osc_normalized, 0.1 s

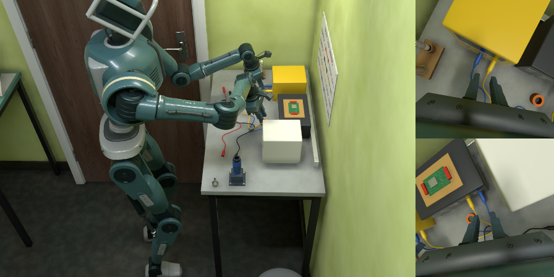R 540 9 97, 35 -3 -94, -42 -90 -13, 24. L 588 251 75, 34 5 -94, 6 -100 -4, 24. Base. Camera 204 -1385 1376, 5 72 -70, 99 -13 -6

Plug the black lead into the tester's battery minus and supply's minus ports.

[-0.057, -0.043, -0.006, -0.008, 0.013, -0.113, 0.56, -0.057, 0.017, 0.000, -0.007, 0.000, 0.072, 0.57, 0.000, 0.000, 0.000]
